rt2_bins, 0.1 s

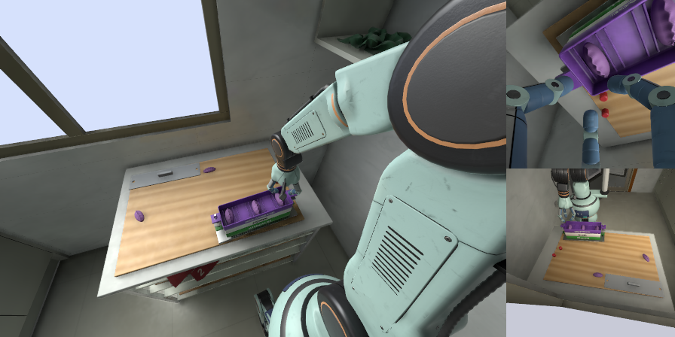R 358 -42 1012, 9 -12 -99, 87 49 2, 42, tips 0 -29 146, 25 14 146, -25 15 146. Base. Camera 44 185 1552, 62 -21 -76, -32 -95 0

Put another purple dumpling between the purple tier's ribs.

0 128 128 128 128 128 128 179 128 128 128 128 128 128 128 128 128 128 129 128
